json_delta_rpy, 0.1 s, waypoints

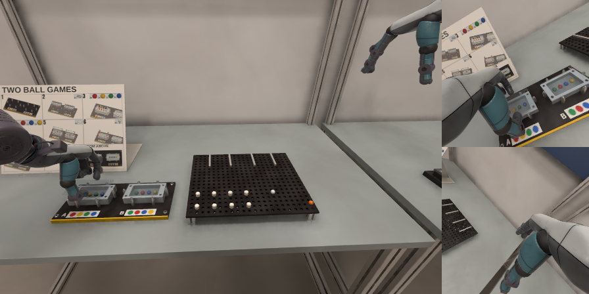R 603 -676 1138, 0 0 -100, 100 0 0, 119, tips 21 -14 152, 30 130 154, 6 130 155. L 805 125 855, -7 -10 -99, -94 35 3, 31, tips 24 -23 137, 25 -92 136, 9 -56 79. Base. Head -23 31. Camera 262 -35 1248, 79 -34 -52, -39 -92 0

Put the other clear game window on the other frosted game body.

{"right": {"position": {"x": -0.3, "y": -0.5, "z": 0.1}, "rotation": {"roll": 0.2, "pitch": 0.1, "yaw": 0.0}, "thumb": {"thumb_x": -0.1, "thumb_y": 0.1, "thumb_z": 0.0}}, "left": {"position": {"x": 1.2, "y": 0.7, "z": -3.3}, "rotation": {"roll": 0.2, "pitch": -0.1, "yaw": 0.5}, "grip": 0.13, "thumb": {"thumb_x": 0.5, "thumb_y": -7.4, "thumb_z": -1.9}, "index": {"index_x": 0.9, "index_y": 7.0, "index_z": -1.9}, "middle": {"middle_x": 0.0, "middle_y": 0.8, "middle_z": 0.6}}, "base": {"forward": -0.4, "left": 0.0, "turn_left": 0.0}, "head": {"pan": 0.2, "tilt": 0.8}}
